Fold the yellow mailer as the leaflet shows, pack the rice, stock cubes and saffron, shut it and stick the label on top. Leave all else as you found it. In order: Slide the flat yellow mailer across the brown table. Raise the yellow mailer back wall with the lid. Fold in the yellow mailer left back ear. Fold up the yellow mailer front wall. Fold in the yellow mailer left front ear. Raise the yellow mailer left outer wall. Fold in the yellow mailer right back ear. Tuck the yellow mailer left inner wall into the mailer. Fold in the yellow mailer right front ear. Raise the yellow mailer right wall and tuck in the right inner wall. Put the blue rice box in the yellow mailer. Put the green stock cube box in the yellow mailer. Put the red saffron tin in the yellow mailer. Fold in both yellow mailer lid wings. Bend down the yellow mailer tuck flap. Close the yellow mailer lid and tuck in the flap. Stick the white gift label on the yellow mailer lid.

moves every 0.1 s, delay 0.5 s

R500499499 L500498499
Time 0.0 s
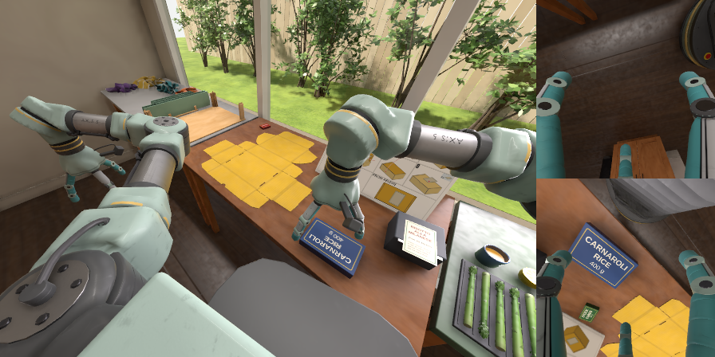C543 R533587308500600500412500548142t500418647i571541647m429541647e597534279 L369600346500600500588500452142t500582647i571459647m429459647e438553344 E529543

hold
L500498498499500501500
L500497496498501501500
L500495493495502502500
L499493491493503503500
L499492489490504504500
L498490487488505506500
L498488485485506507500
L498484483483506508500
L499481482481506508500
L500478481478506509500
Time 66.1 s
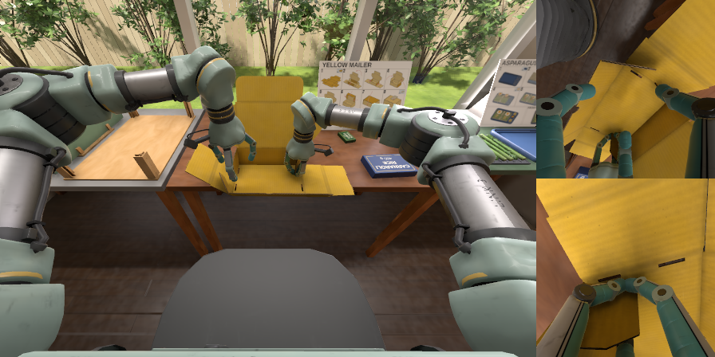C546 R526610366499600502427500431000t500493645i505502646m491504646e580543319 L474581343507600505411504545088t500552646i545474647m455474646e410527312 E500546

L448536483507497489500t500504500m497498500
L450543491507497489500t500505500i504497500m496498500
L454548496508498490500t500504500i504498500m497498500
L462546504507498492500t500504500i504498500m496498500
L476533518505499494500t500504500i504498500m496498500e489513475
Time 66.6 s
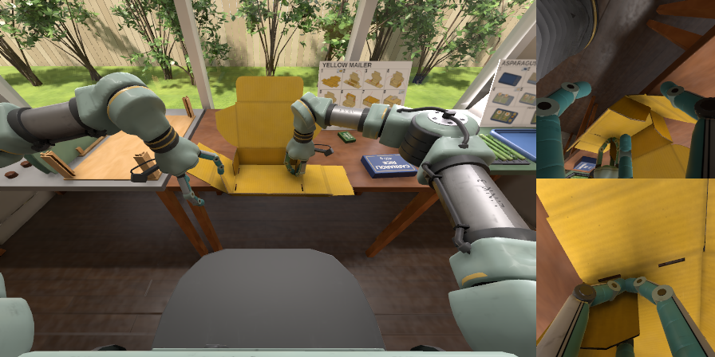C546 R527610366499600502427500431000t500493645i505502646m491504646e580543319 L453586328520597517409512539101t500558647i550471647m449471647e380536293 E500546

L491515529504498495500t500504500i504498500m496498500e500506499
L509496529504496495500t500504500i504498500m496498500e505499513
L523485521505492495500t500504500i504498500m496498500e508499518
L535479513504486496500t500505500i504498500m495497500
L540479510503481498500t500505500i504498500m495497500
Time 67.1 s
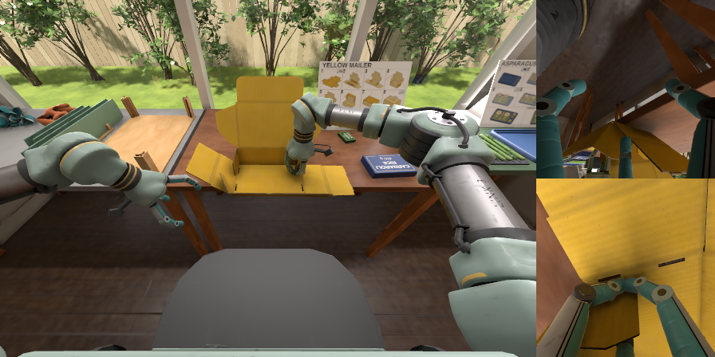C546 R527610366499600502427501431000t500493645i505502646m491504646e580544320 L435603325533591527410521538113t500565647i556468647m444468647e362550267 E500546

L541482510502477499500t500504500i504497500m494496500
L539487510502476499500t500504500i504497500m494496499
L537490511502475499500t500504500i504498500m494496499
L537494512503475498500t500505500i504498500m494496499
L540498514504475498500t500504500i503498500m494496499
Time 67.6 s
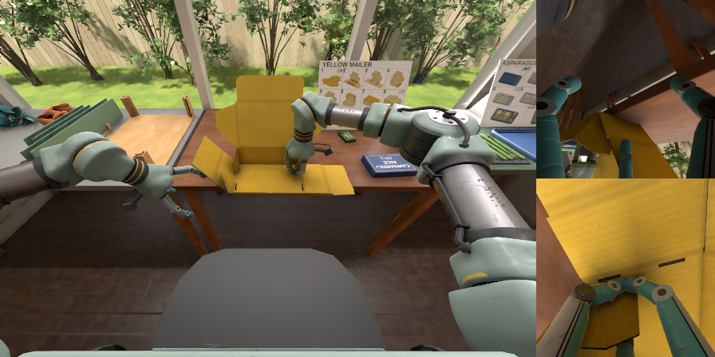C546 R527610366499600502427501431000t500493645i505502646m491504646e580543319 L442599335535586537407525528129t500573647i562464647m437464647e365550272 E500546

L538501514504478498500t500492500i494503500m506503500
L528501511t500486500i490506500m511506500
L515500508i490506500m511506500
L506499505t500492500i492505500m510505500
L503498504t500496500i502498500m505502500
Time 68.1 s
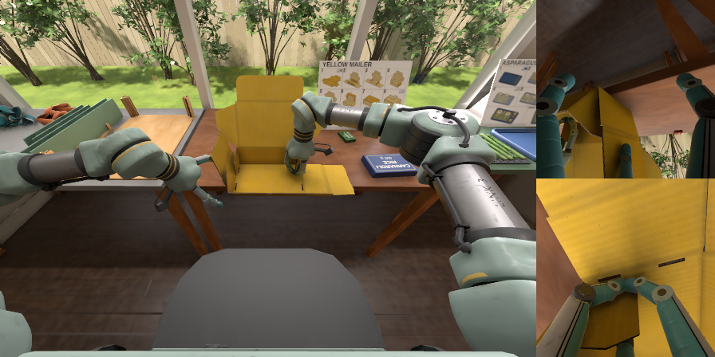C546 R527610366499600502427501431000t500493645i505502646m491504646e580543319 L456596339521584549404527496142t500580647i569460647m428459646e377549290 E500546

L503498504m505502500
L503498505t500506501i496502501m504501501
L503498505499501501500t500495501i479511500m517508501
L503498505t500480501i463520498m532517498
L503498505t500468498i455525491m542523491
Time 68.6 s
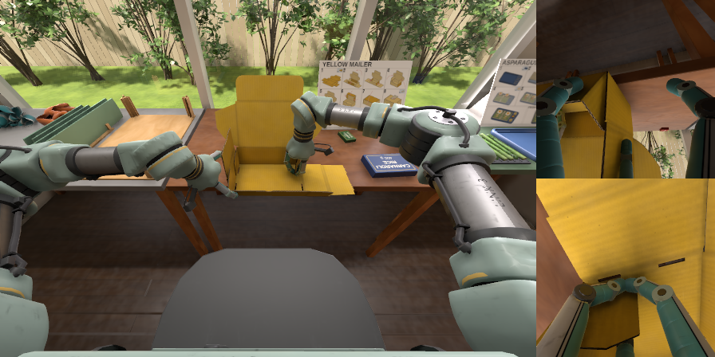C546 R527610366499600502427501431000t500493645i505502646m491504646e580543319 L463596342516583554405528485117t500564647i559467647m441468646e385550299 E500546

L502498505t500509499i508495499m489493499
L502498505t500516499i524485500m471482501
L503498505i534477500m461475500
L504498504499501500500i518487498m474482495
L503498504t500501499i503498499m484489495
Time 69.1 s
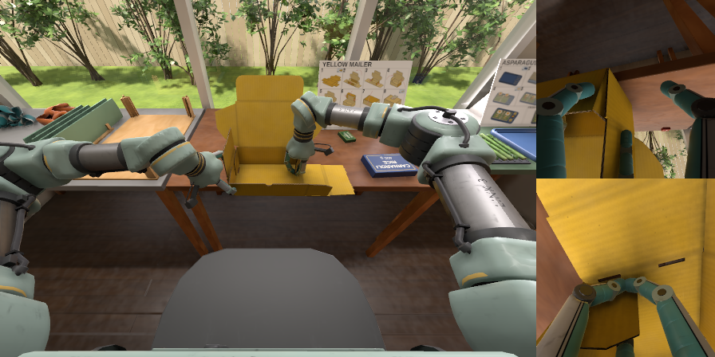C546 R526610366499600502427500431000t500493645i505502646m491504646e580543319 L464595344516583553405528485078t500553648i540478647m463480647e386549300 E500546

Li496502501m492493497
Li495503501m498497499
Li494503501m502499500
Li494503501m505500501
Li493503501m507501502
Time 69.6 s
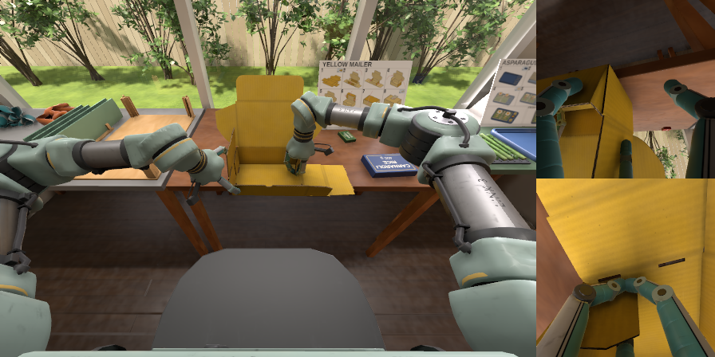C546 R526610366499600502427500431000t500493645i505502646m491504646e580543319 L464594345516584552405527486122t500563647i560466646m435463644e387549300 E500546

Lm509502502
Li494503500m510503502
Li494502500m510503502
Lm509502502
Lm508502501
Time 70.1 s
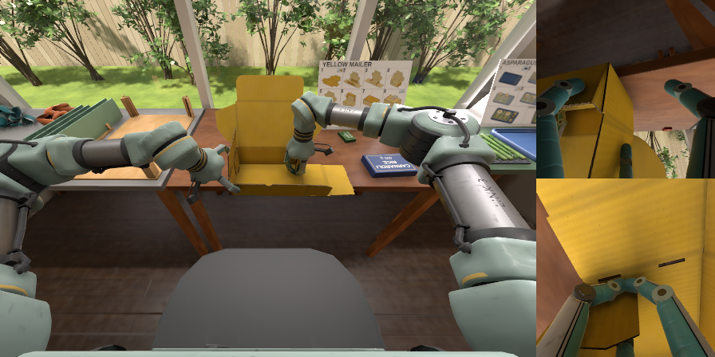C546 R526610366499600502427500431000t500493645i505502646m491504646e580543319 L465594346517584552405528486120t500563646i557468646m435463644e387549301 E500546

Li496501501m506501501
L501500501t500498500m505502500
L501500503t500496500i499501500m503502500
L501500505t500501500i501500500m498499500
L501500507t500502500m497498500
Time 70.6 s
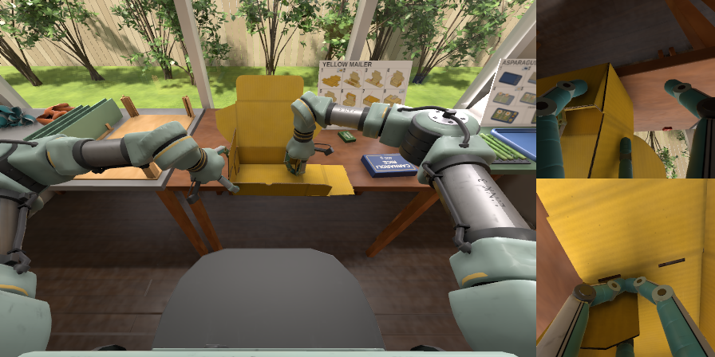C546 R526610366499600502427500431000t500493645i505502646m491504646e580543319 L465594346517584552405528486110t500563646i554469646m444468646e387549301 E500546

L500500508i500499500m496497500
Li498499500
Lm497497500
Li497500501
Li497500501
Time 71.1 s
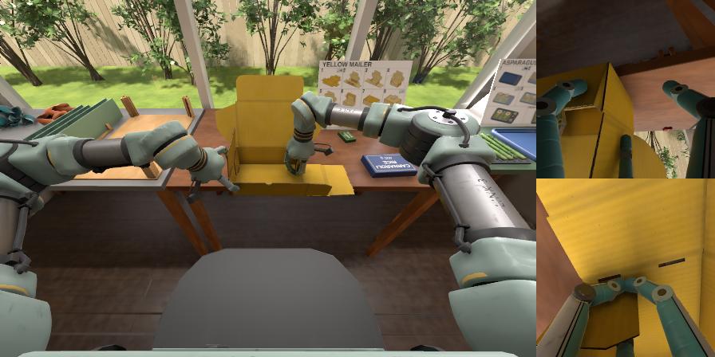C546 R526610366499600502427501431000t500493645i505502646m491504646e580543319 L465594346517584552405528486107t500562647i556469646m448470647e387549301 E500546

Li496500501
Lm500498499
L503500502i496500501
L506499501
L510499501499499501500
L512499501i496500500m501498500e511494509
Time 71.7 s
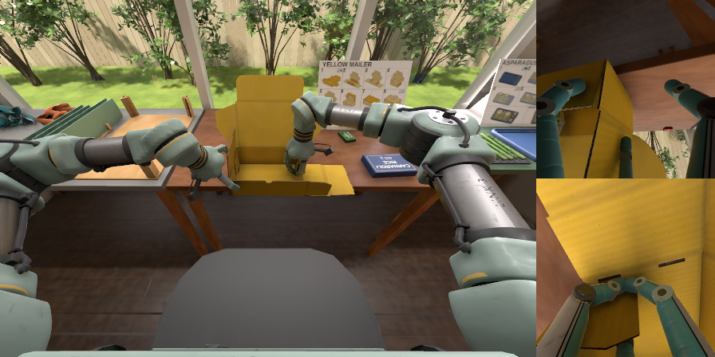C546 R527610366499600502427501431000t500493645i505502646m491504646e580543319 L465594348517584552405528486112t500563646i556468646m444468647e387549301 E500546

L513500501498499501500
L513500501497499501500m502495500
L514502502496499501500i497498500m502494500
L514504502495499502500i497497500
L514505502495499502500
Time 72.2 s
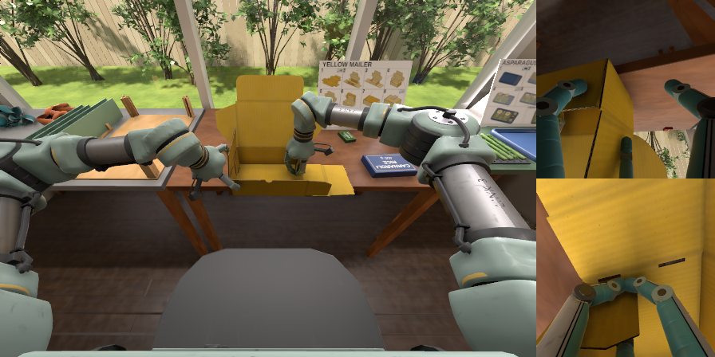C546 R527610366499600502427501431000t500493645i505502646m491504646e580543319 L466594348516584552405527486110t500563646i555469647m444470646e388549302 E500546

L513506503494499503500i497496500m502492501
L512507503493499503500m502491501
L510508503491500503500m504491501
L508508503491501503500t500497501i495501501m508498501
L505507504490504503500t500493501i490505501m513505501
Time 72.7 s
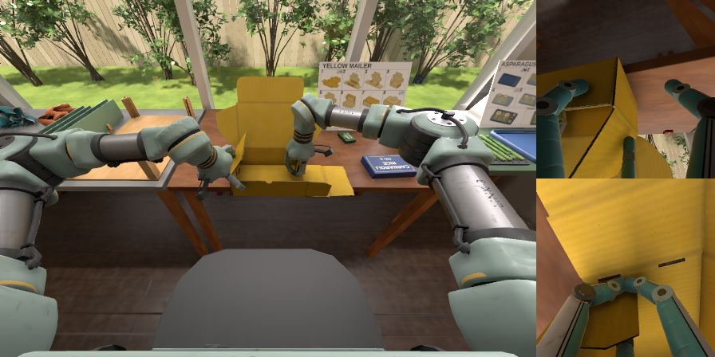C546 R527611366499600502427501431000t500493645i505502646m491503646e580544320 L470595348514586549405526482109t500563646i554470647m443474646e394548306 E500546

L502505504490507503500i491505501m512507501
L500505504490509503500
L499505503492508503500t500498500
Lt500498499i493503500m508503500
Lt500497500i492504500m509504501
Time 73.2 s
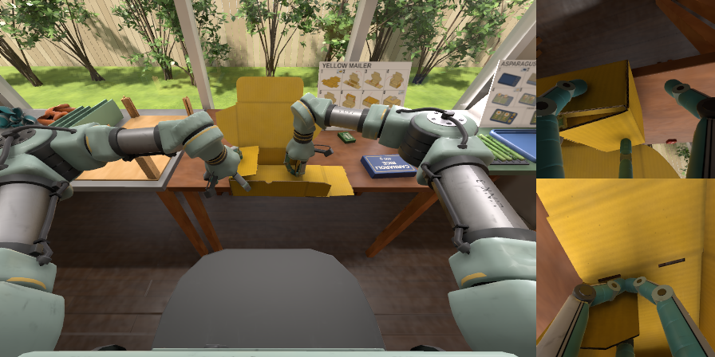C546 R526611366499600502427500431000t500493645i505502646m491504646e579544320 L473597348511591541405521479111t500562647i554470646m443467646e399547309 E500546

Lt500504499i501498499m501499500
L499503501498500501500
Li502497499
Li501498500
hold
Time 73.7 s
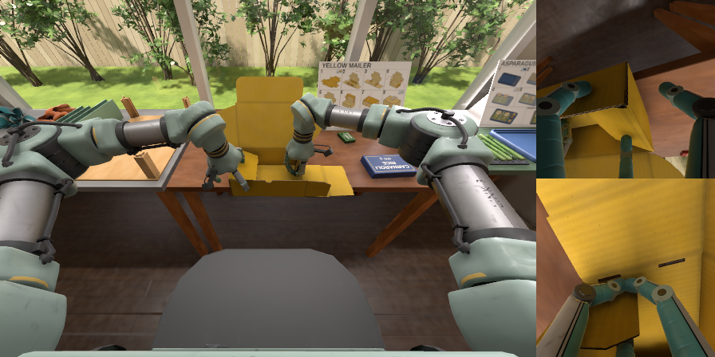C546 R526611366499600502427500431000t500493645i505502646m491504646e579544319 L473598349512594531402517486099t500555647i550472647m448471646e400546310 E500546

Li500500501
Lm502502501
Li499501500
Lm502503501
hold
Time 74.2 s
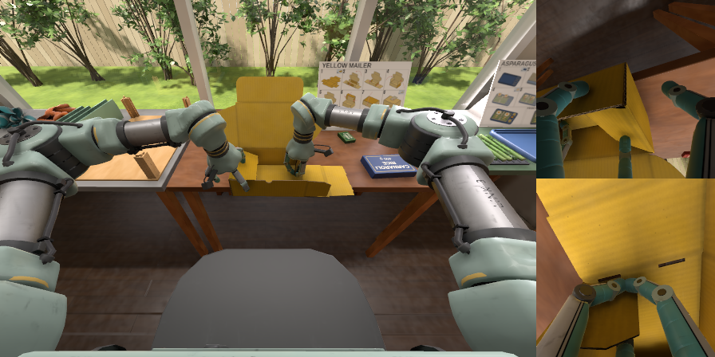C546 R526611366499600502427500431000t500493645i505502646m491504646e579544319 L473598349511595530402516487104t500559646i552470647m448469646e400546310 E500546

hold
L499504502497505501500t500498500i497502500m503503500
L499505503495511502500t500491500i489507500m511508500
L498507505493516503500t500481499i476514498m525515498
L497509504493519504500t500479498i472516496m529516497
L495511502494520504500t500482498i470516494m530518495
L493511499496521504500t500492499i479512496m517512497
L493512496497521504500t500502500i491505498m504505499
L493512495498522504500t500506502i501499501m494499502
L495512494497522504500t500515502i514492502m483492502
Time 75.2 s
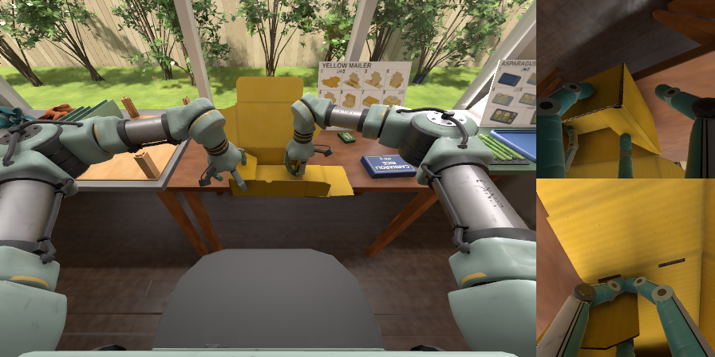C546 R526611366499600502427500431000t500493645i505502646m491504646e579544320 L473599350513596524401514500075t500543646i542477646m461476646e400546310 E500546

L496512494497522505500t500504501i509495502m490496502
L498511494497522505500t500507500i510494501m488495501
L500510495498523504500t500501500i503498500m495499500
L501506495498523504500t500501500m497500500
L501502497498523504500t500497500i498501500m498500500
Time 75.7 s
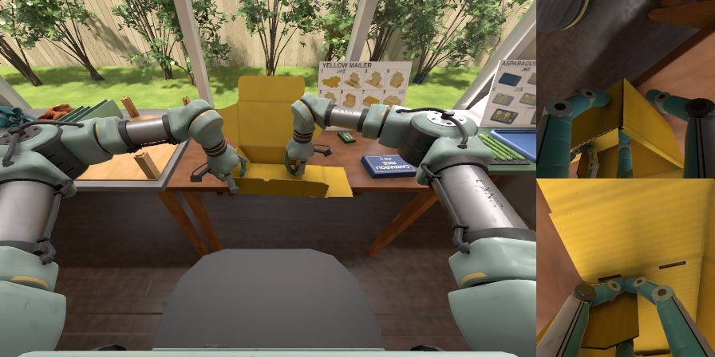C546 R526611366499600502427500431000t500493645i505503646m491503646e579544319 L471603348515598517404510527056t500539646i529483645m470481645e400546310 E500546

L501499498498522504500t500494499i492505499m509505499
L501498500498522504500
L502498505498522504500t500495499i493504499m511505499
L503498511498522504500t500495500i494503499m509505499
L503498515498522504500t500495500m508504499
